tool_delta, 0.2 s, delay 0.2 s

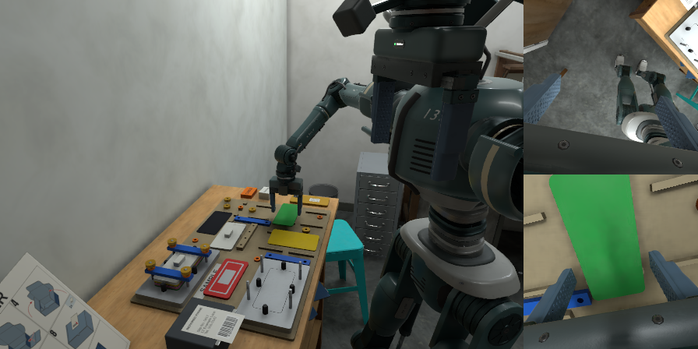R 70 602 1105, 0 100 -2, 95 -1 -31, 85. L 155 124 360, 0 100 0, -18 0 98, 110. Base. Camera 649, -1 39 92, 100 3 0

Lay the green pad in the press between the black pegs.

R500500521500500500500 L500500500 B500500500
